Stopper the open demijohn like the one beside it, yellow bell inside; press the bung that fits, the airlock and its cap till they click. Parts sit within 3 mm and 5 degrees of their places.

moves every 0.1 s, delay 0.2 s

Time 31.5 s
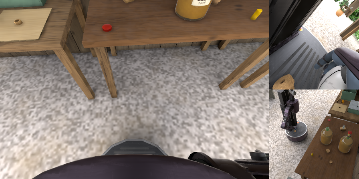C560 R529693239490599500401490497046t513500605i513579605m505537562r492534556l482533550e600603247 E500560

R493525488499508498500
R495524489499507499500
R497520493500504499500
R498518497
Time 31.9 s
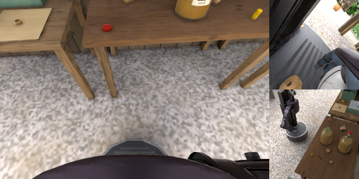C560 R527701235491600500401491505046t513500605i513579605m505537562r492534556l482533550e596608238 E500560

R499517499
R500515501
R500513500
hold
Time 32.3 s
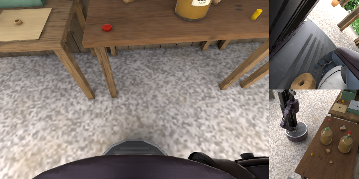C560 R526708233492600501401492509046t513500605i513579605m505537562r492534556l482533550e590612231 E500560

R500502501
hold
Rt500504499i500494500
hold
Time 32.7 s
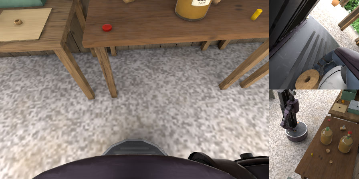C560 R526712234492600501401492509046t513500605i513579605m505537562r492534556l482533550e587614230 E500560

Rt500504500i500494500
Rt500505500i500494500
Rt500505500i500494500
Ri500494500
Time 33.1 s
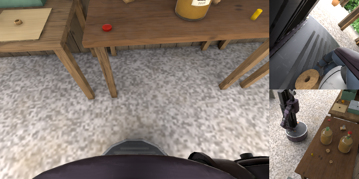C560 R526712234492600501401492509038t513504604i513572605m505537562r492534556l482533550e587614230 E500560

Rt500504500i500495500
Rt500504500i500495500
Rt500505500i500495500
Rt500501500i500499500
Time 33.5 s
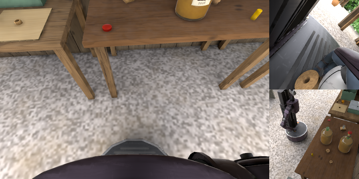C560 R526712234492600501401492509029t513509604i513565605m505537562r492534556l482533550e587614230 E500560

Rt500508500i500492499m500500499r500500499
Rt501516498i502484497m500500497r500500497l500500498
Rt501521496i502479495l501500498
Rm500500497
Rt502522495i503478494m500500497r500500498l501500498
Rr500500498
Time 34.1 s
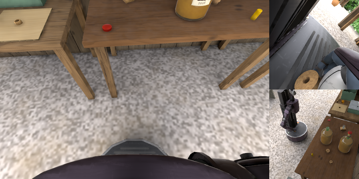C560 R526712234492600501401492509025t513512604i513563605m505537560r492534553l482533548e587614230 E500560

Rt501522496m500500497r500500498l500500498
hold
Rm500500498r500500498l500500498
Rm500500498r500500498
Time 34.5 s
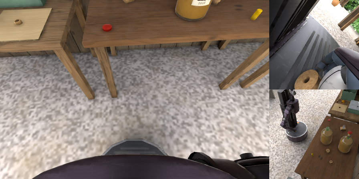C560 R526712234492600501401492509025t513513604i513563605m505537557r492534551l483533547e587614230 E500560

hold
R500501500m500501498r499501498l500501499
R500502501
hold
hold
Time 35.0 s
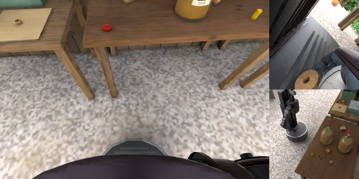C560 R526712234492600501401492509025t512513604i513563605m505537553r492534548l482534544e587614230 E500560

R500496501t503522495r500501499l500501499
R501489503
R501478507
R503470514499501501500
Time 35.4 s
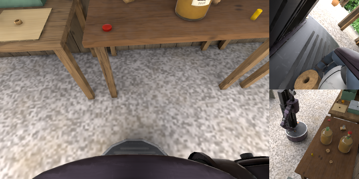C560 R526711234492600500401492509025t513513604i513563605m505538553r491535547l482535543e587613230 E500560

R507468528498504502500
R510471542496506503500
R510474551496507504500
R509476553496507504500t501519496i502482495r500501500
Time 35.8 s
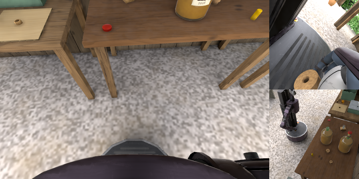C560 R528699242490600499401491513025t514513604i513563605m505538553r491535547l482535543e596607238 E500560

R508477555494510505500t499509498i500493499
R506479553493512506500t497493504i497510505m500499510r500498509l501497507
R504487535495508505500t498494504i498508505
R501496513t499497503i499505503
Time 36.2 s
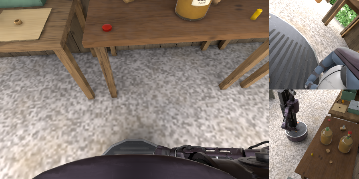C560 R532689264484598493404486526000t514533601i515543601m505538553r492536547l482535543e603599254 E500560

Rt500503501i500498501r500500502l500500502
R499500500t500506500i500495500
Rt500506500i501495500
Rt500502500
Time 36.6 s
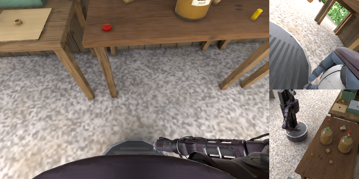C560 R533687270480598491406483531001t513529605i513549606m505537563r492534556l482532550e604597258 E500560

R500500497t500485500i499515500
R501500492501498499500t500472500i499528500
R501500482502496498500t500470499i499531499
R502500473503495497500t500479499
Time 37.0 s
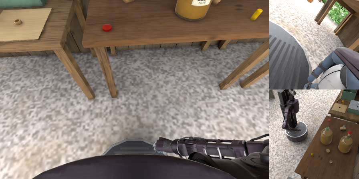C560 R533687269480598491406483530006t513526605i513552606m505537563r492534556l482532550e604597258 E500560

R502500462505493496500
R503500454506491495500
R503499454506490495500t500499500
R502499460504492495500
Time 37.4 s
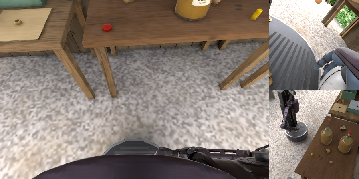C560 R533687256485599495403486521044t513501604i513578605m505537563r492534556l482532550e605597252 E500560

R501500471503494497500
R501500481502496498500
R501500490
hold
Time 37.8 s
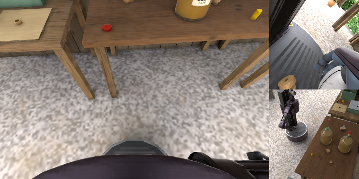C560 R535687242491600500401491510045t513500604i513578605m505537563r492534556l482532550e606596243 E500560

hold
hold
R498503501500501500500
R496507501500503501500
R492514501500506503500
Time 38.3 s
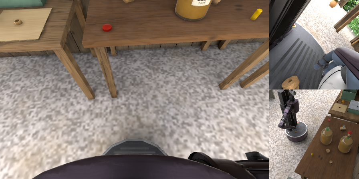C560 R535687240492600501401492509045t513500604i513578605m505537563r492534556l482532550e606596241 E500560

R489520501500509504500
R487526501499512505500
R487529501499513505500
R489526500500512505500
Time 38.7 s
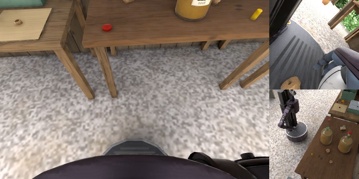C560 R531694241487599501403487519045t513500604i513578605m505537563r492534556l482532550e602600234 E500560

R491521500500510504500
R494517500500506502500
R496515501
R497515501
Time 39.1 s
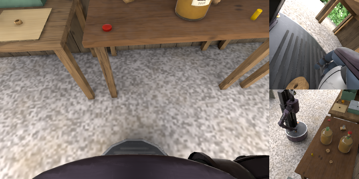C560 R527704241481598503408481534045t513500604i513578605m505537563r492534556l482532550e590608220 E500560

R498515501
R498513500
R499510501
R499506501
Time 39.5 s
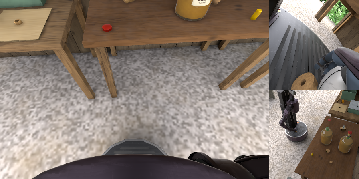C560 R526710241481598503408481535045t513500604i513578605m505537563r492534556l482532550e584613219 E500560

hold
hold
Rt500505500i500493500
hold
Ri500494500
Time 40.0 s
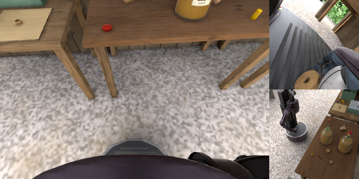C560 R526712241481598503408481534045t513500604i513578605m505537563r492534556l482532550e581614220 E500560

Rt500504500i500494500
Rt500504500i500494500
Ri500494500
Rt500503500i500495500
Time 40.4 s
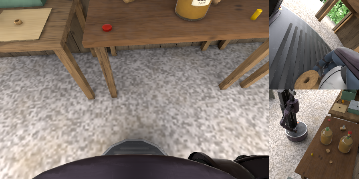C560 R526712241481598503408481534036t513505604i513570605m505537563r492534556l482532550e581614220 E500560

R500500500t500504500i500495500
Rt500504500i500496500
Rt500501500i500501500
Rt501512499i501489498m500500499r500500499l500500499
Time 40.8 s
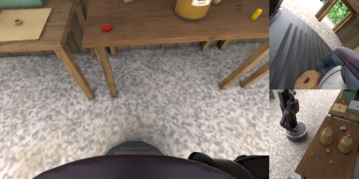C560 R526712241481598503408481534029t513509604i513564605m505537563r492534556l482532550e581614220 E500560

Rt502524496i503477494m500500497r500500497l500500498
Rt502533491i504468488l501500498
Rm500500497l501500498
Rt503533490i503468488m500500497r500500498l501501498
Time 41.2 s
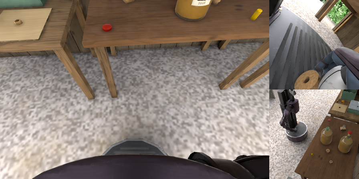C560 R526712241481598503408481534025t513512605i513562605m505537561r492534554l482532549e581614219 E500560

Rt505533490i501468487r500500498
Rm500500497r500500498l500500498
hold
R500498501t506532490m500500498r500500498l500500498
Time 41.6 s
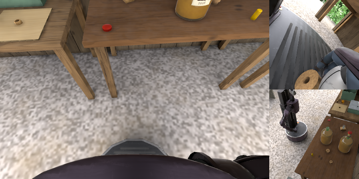C560 R526712241481598503408481534024t511513604i514562605m505537558r492534552l483533547e581614219 E500560

R500494501m500500498r500500498
R500488502
R501483503
R501480504m500501498r500501499l500501499
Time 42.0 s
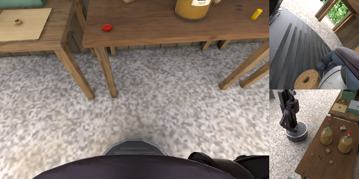C560 R526711241481598503408481535024t513513605i515562605m505537555r492533549l482533545e582614219 E500560

R501479504
R501479504
R501479504
R501481503r500501499l500501499
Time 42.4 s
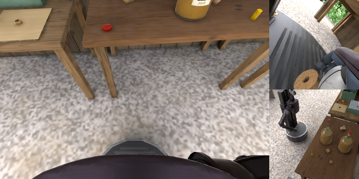C560 R526704242481598503408481534024t514513605i515562605m505538553r492534548l482534544e589609220 E500560

R501485502
R500491502
hold
Rr499501499
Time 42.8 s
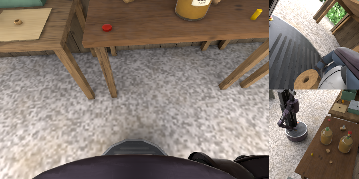C560 R527696244481598503408481535024t514513605i515562605m505538553r492535547l482535543e595605222 E500560

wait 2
R500499503499501500500
R500497508499502501500
R501495515498503502500
R503493522497504503500
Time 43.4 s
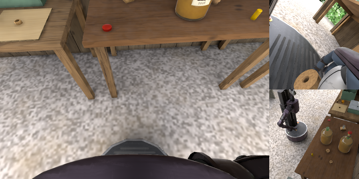C560 R527695244481598503408481535024t514513605i515562605m505538553r491536547l482535542e596604223 E500560

R504490531496506504500
R504488537496507505500
R504486543495508506500
R504486545494509506500
